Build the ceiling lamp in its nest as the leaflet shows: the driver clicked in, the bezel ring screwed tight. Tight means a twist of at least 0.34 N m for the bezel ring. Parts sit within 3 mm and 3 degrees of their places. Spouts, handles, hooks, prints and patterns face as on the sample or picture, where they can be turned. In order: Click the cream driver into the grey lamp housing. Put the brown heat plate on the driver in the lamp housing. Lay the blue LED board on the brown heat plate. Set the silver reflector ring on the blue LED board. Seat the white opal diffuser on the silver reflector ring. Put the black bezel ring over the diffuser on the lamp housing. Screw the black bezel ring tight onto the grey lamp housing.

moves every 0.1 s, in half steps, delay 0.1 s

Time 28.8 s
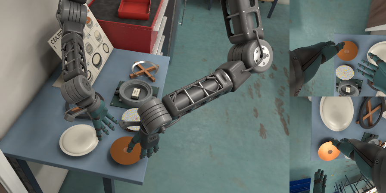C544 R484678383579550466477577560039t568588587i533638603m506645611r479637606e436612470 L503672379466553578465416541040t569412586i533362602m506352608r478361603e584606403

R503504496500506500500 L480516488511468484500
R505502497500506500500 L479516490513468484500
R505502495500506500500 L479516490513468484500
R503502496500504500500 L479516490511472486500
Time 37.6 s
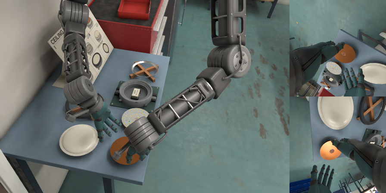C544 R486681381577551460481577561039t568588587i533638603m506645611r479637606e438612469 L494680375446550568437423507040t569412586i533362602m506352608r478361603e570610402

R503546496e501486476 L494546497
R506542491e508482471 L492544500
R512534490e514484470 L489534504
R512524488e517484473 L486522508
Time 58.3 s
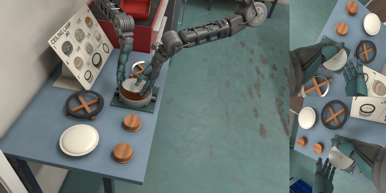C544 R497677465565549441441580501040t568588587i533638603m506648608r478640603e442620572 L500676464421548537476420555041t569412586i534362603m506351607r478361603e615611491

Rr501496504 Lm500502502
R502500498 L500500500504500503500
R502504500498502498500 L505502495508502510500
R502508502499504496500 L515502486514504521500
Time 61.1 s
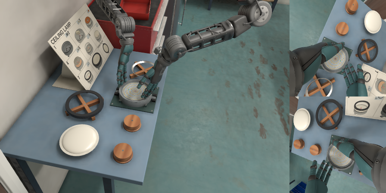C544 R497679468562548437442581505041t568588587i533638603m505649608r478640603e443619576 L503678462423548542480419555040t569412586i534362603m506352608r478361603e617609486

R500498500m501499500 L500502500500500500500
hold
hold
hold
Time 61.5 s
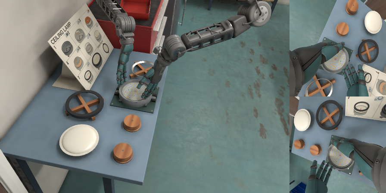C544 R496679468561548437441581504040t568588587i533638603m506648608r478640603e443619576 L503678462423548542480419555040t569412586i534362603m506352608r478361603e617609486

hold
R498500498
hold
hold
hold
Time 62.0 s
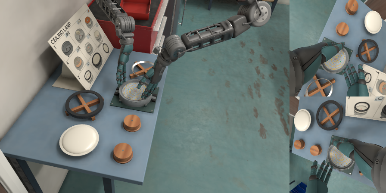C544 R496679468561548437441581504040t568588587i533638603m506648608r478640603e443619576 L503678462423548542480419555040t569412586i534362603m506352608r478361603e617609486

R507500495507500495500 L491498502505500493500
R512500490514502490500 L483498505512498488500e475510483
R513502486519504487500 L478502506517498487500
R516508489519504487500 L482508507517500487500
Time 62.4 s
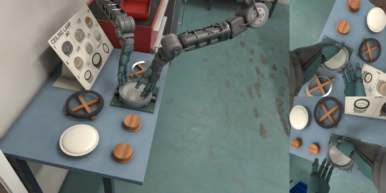C544 R498679467563549440445583511040t568588587i533638603m506648608r478640603e444620574 L501678463425550544475417550040t569412586i534362603m506352608r478361603e614610485

R511516494512502492500 L489512504510500492500
R503518496e498502487 L496516501
R498512498502498500500 L501512504500498498500
R498506498500494500500 L503504505500496498500
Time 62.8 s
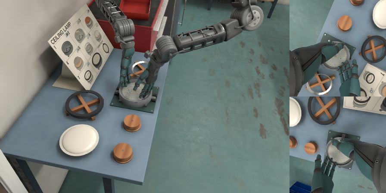C544 R500682465564551443449584518039t568588587i533638603m506646609r478640603e445621569 L499681464428551547470416545040t569412586i534362603m507353609r478361603e609612483

R498496500 L505494505500496500500m499499499
R497486504496498501500m499502499 L505484505499498504500
R498480510489500506500 L508480501492502509500
R499484514482500509500 L512484500485504514500
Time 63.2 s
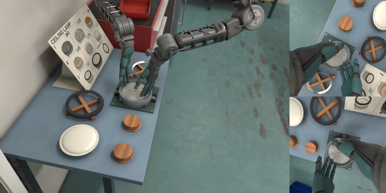C544 R499679466564551443447583514041t568588587i533638603m505649608r478640603e444621570 L500678464426550545471416547040t569412586i534362603m506352608r478361603e612611484

R501492516482500511500m500499500 L514490503483504513500
R499494514486500510500e510494532 L512496500486504512500
R499496508491500504500e510496522 L506498499
hold
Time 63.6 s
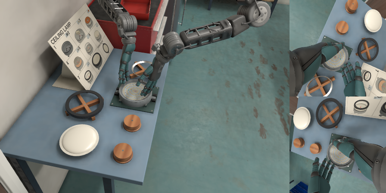C544 R499678468562548438442581505040t568588587i533638603m505648608r478640603e445620576 L502677464423549542479419555040t569412586i534362603m506352608r478361603e617609486

L498498500500500502500
hold
hold
hold
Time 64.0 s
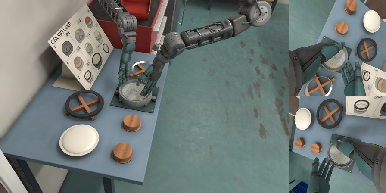C544 R499678468562548437442581504040t568588587i533638603m505648608r478640603e446619577 L502677464423548542480419555040t569412586i534362603m506352608r478361603e617609487

hold
R500488510504496499500 L504488511505494497500
R498478522511492494500 L508480524510488492500
R495484538518488489500 L509486538517484487500
R495496548523484488500 L511496549521478486500
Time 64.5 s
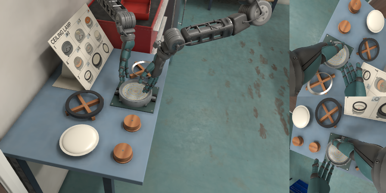C544 R499675473567550445445583508040t568588587i533638603m505648608r478640603e442618578 L504674469423550539471417548040t569412586i534362603m506352608r478361603e618609490

R501502551525480488500 L514502554523476484500
R503504551527480489500e460490495 L518506556525476484500e501504527
R503504549527482489500e463490491 L516504554525476486500
R503504549527482489500 L516502554525476486500
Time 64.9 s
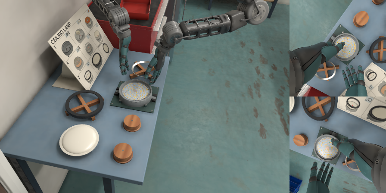C544 R499675485577552464451585517040t568588587i533638603m505648608r478640603e434616577 L507675481421552534455415525040t569412586i534362603m506352608r478361603e619610496

R505504552528482491500 L520504555527476487500
R505504550528482493500 L522506555529476489500
R507504548528480493500 L522504555528476491500
R507506548529480495500 L522504557528476491500
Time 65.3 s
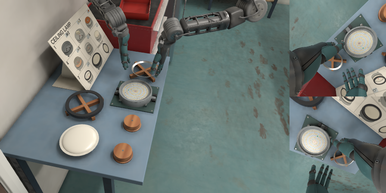C544 R500676495583552483453584527040t568588587i533638603m505648608r478640603e431615576 L511675491420552530446416502040t569412586i534362603m506352608r478361603e620610502

R508504546529482495500 L524504557528476491500
R508506542527482497500 L525506553526478493500
R508516534523486498500 L520514544521482496500e514488521
R506522522514490499500 L513522529514488499500
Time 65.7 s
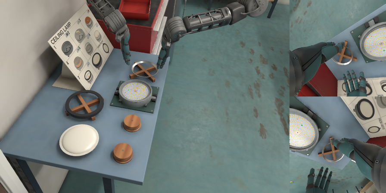C544 R502678507586551507451578539040t568588587i533638603m505648608r478640603e431617572 L517677504418551526443422473040t569412586i534362603m506352608r478361603e623607511

R504516511 L506516513508494500500
R499506504502498500500 L501506504
hold
hold
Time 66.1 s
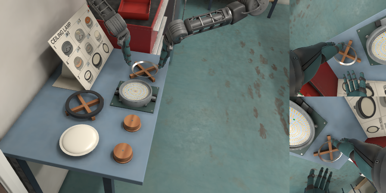C544 R503680508586550510450577540040t568588587i533638603m505648608r478640603e432617571 L517679506417550525444423469040t569412586i534362603m506352608r478361603e624607512

hold
hold
hold
L498500498
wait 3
R502518500 L500518502
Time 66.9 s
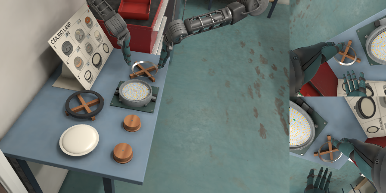C544 R503680508586550510450577540040t568588587i533638603m505648608r478640603e432617571 L517679506417550526444423469040t569412586i534362603m506352608r478361603e623607512

R502536500 L500538502
R506542501 L497546504
R508540500 L493546503
R513534498 L487536502
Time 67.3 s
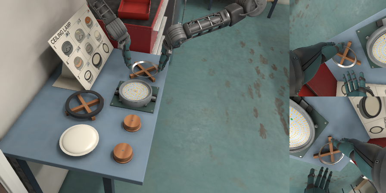C544 R503686509586550510450577540040t568588587i533638603m505648608r478640603e433618570 L517686506417550526444423469040t569412586i534362603m506352608r478361603e621608513

R516524499 L482524501
R517512497 L482512501
R513502498 L487502502
R508486500 L494488501
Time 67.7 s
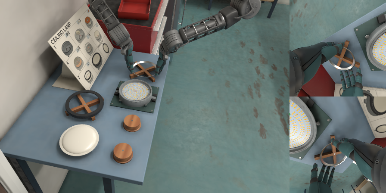C544 R506692508586550510450577540040t568588587i533638603m505648607r478640603e437619568 L513692506417550526444423469041t569412586i534362603m506352608r478361603e616612513

R504470501e492498500 L496472499
R502454500e485496503 L498452500i499501500
R499442496500502500500i500499501m501499502 L496440497m500501501
R496442479500506498500 L492440476500506500500i499501500
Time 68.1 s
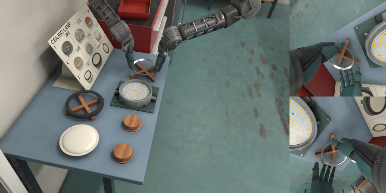C544 R507684508585551510450577540041t568588587i533639602m505649607r478640603e435619569 L513684506418551526443424469041t569412586i533362602m506351607r478361603e619610513

R488450455500512498500 L485450450500512500500e490508455
R479470429500518500500i500499501 L476470422500518502500m500502502e473518436
R477490416500520498500m500498502 L473490407500522502500e457524427
R474500410500522498500m500498502 L470498401500522502500m500502503
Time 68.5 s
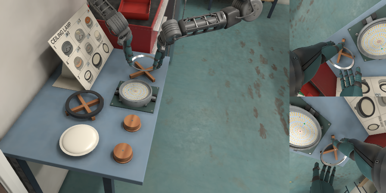C544 R504676496586551501454576545041t568588587i533638603m506649607r478640603e436620563 L509676494421551534440424475041t569412586i533362602m506351607r478361603e613614501

R475500408500524500500 L470498401500522500500m500503503
R476500410500524500500m500498502 L470500401500524500500
R476500410500522500500m500497503 L469502403500524502500
R477502414500522500500i499500500 L471502407500522502500m500503503
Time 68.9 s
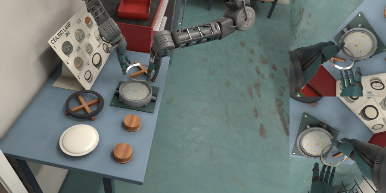C544 R498676476585551487462576553041t568588587i533638603m506649607r478640603e439621552 L503676473428551547437424486041t569412586i533362602m506351607r478361603e600617485

R482504423498520498500i499500500e508500455 L475504418500518500500
R487514449498514498500i500500499 L484514446500512500500
R493522474500508500500i500499500 L490522476500506500500m500504503
R501518494 L497520495
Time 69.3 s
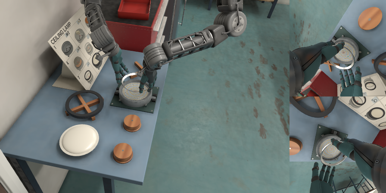C544 R494677461583550477469577557041t568588587i533638602m506649608r478640603e441621545 L499677458434551556436424494041t569412586i533362602m506351607r478361603e590616476

Ri500501500 Lm500503503
Ri500501500m499497503
hold
R500502500 L502502502502498502500
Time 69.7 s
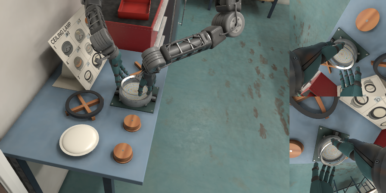C544 R494679461583551476470576557041t568588587i533639602m505649608r478640603e441621545 L499679457435551556436424494041t569412586i533362602m506351607r478361603e590616476

R500506500498500498500m500496503 L507500497506498511500
R498508500 L515500495510500522500
R498512500498500498500 L522502492515500529500m500504504
R496512501496500497500 L524502492517500530500m500503503
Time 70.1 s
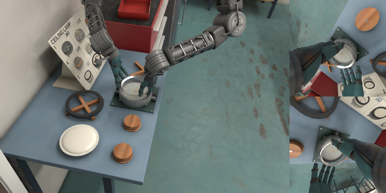C544 R493680461583550476470577557040t568588587i533639602m505647609r478640603e441621545 L501679457430540559444418490040t569412586i533362602m506352608r478361603e593616478

R493510503 L520500490515498527500
R493506503498500498500m500499501 L516502493512498523500
R491504504 L509502496m500501500
R491502506m501501499 Lm500498498
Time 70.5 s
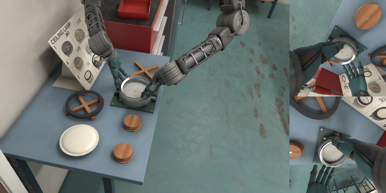C544 R492682461584548475471578555039t568588587i533638602m505645610r478640603e440621546 L505678455423521561460410481039t569412586i533362602m506355611r478361603e596616479

Rm501503498 Lm500497497
Rm501505496
Rm500506495
R498502502m500506494
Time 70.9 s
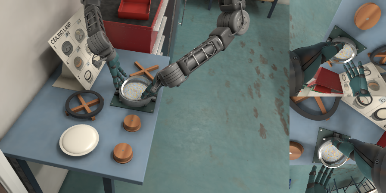C544 R491682462584548475472579555039t568588587i533638602m506644612r478640603e440621547 L505678455423521561460410481040t569412586i533362602m506353608r478361603e596616479

Rm500507493 Li501500500
Rm501508492
Rm501508492 Li501500501
R497502504502500500500m501509491 L497500504
Rm501509491
Rm500509490 L500502502
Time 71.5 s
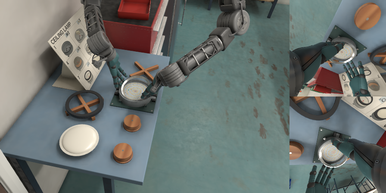C544 R492682462584547475473578556039t568588587i533638602m506645611r478640603e440621546 L505678455423521561460410481040t569412586i534362603m506352608r478361603e596616479

Rm500509490
Rm500510489
Li500499499
R493504505m500510489 L495502503499502496500m500499499
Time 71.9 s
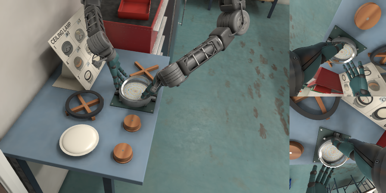C544 R492682461585547475473579555040t568588587i533639602m506646610r478640603e440621547 L505678455423521561460410481040t569412586i533363603m506353608r478361603e596616479

Ri500499501m500510489 L491502504494500489500
R490506508501500504500m500511488 L487504506489500482500
R490506508 L487506506488500479500i500499498
R490506508503498505500m500512487 L487506506488500477500
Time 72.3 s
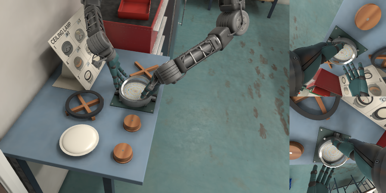C544 R491682462584547474473579555039t568588587i533638602m506645611r478640603e440621547 L503679456426531560452414486039t569412586i533363604m505353608r478361603e594616478

R490504508503498505500m501513485 L489508506488500477500m500498499
R489492506503498507500m500514484 L491498502490500480500
R483474505m500515483 L496478497491500484500i500497497m501497497
R473466479502496502500m500497504 L482468478494496489500i500499500
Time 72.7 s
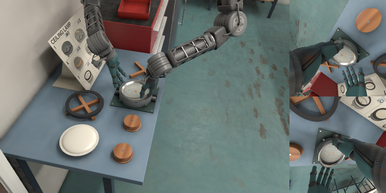C544 R489681463583550475470577556045t568588587i533638603m506657598r478640603e439621547 L501680456432547556439421492041t569412586i533362602m505351608r478361603e592616476

R448480450502492500500m500491511 L458482451499492496500i500500501m500501500e454494465
R426494429500488500500 L435494433500490500500m500498498
R421498422500486500500m500495505 L430498426500490500500i500501501
R426500427500488500500 L434500431500488500500
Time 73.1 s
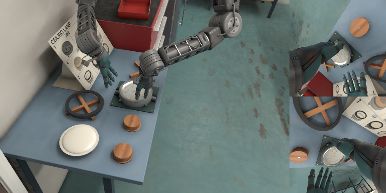C544 R477677451584550481467577555041t568588587i533638603m506649606r478640603e435617533 L491676445431550552437423490040t569412586i533361602m506354610r478361603e579614468

R428500429500488502500 L437500433500488500500m500499498
R438500441500490502500 L448500443500490500500
R456500455500494500500 L461498458498492500500
R474502475500496500500 L478500476m500497496
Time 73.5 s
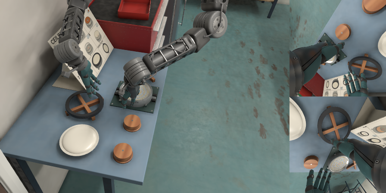C544 R463677438586550488462577552040t568588587i533638603m506648608r478640603e432611518 L479676431427550546438423485039t569412586i533362603m506355611r478361603e565610462

R489502492
R498500500
hold
hold
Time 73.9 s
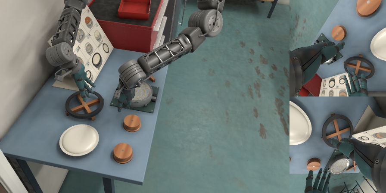C544 R460677436586550489462577551040t568588587i533638603m506648608r478640603e432610516 L477676429427551545438423484039t569412586i533362603m506355611r478361603e563610462

hold
hold
L500500498
hold
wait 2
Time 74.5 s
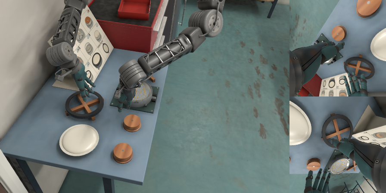C544 R460677436586550489462577551040t568588587i533638603m506648608r478640603e432610516 L477676429426551545438423484039t569412586i533362603m506355611r478361603e563610461

B501500500
B508501497
R500500498 B519504492
B533507487
B545509482
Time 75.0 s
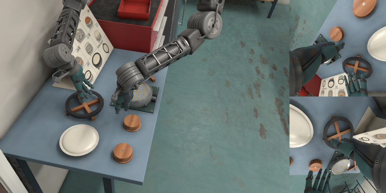C544 R457677430585550487463577552040t568588587i533638603m506648608r478640603e430610510 L473677423427551547437423486039t569412586i533362603m506355611r478361603e560610453

B553512478
B558514476
B559515476
B557516476
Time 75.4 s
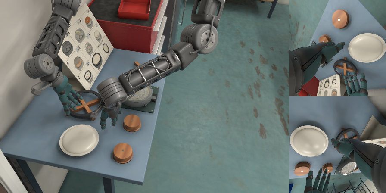C544 R445677409584550481467577555040t568588587i533638603m506648608r478640603e424610492 L461676401431551552437423490039t569412586i533362603m506355611r478361603e549610426

B552516478
B545514481
B534511486
B521508491
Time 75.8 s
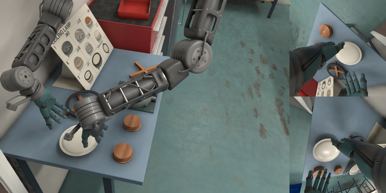C544 R435677392583550476470577556040t568588587i533638603m506648608r478640603e420610477 L450676383434551555436423494039t569412586i533362603m506355611r478361603e540609403

hold
hold
hold
hold
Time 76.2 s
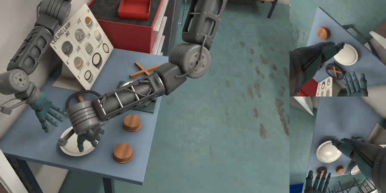C544 R435677392583550476470577557040t568588587i533638603m506648608r478640603e419610475 L450676383434551556436423494039t569412586i533362603m506355611r478361603e540610401

hold
hold
hold
R502514498 L500516500
R505530497 L502532500
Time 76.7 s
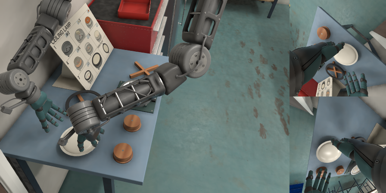C544 R435677391583550476470577557040t568588587i533638603m506648608r478640603e420610475 L450677382434551556436423494039t569412586i533362603m506355611r478361603e539609401

R505542495 L502544500
R505546495 L500548500
R507540493 L493542503
R511532494 L491532504
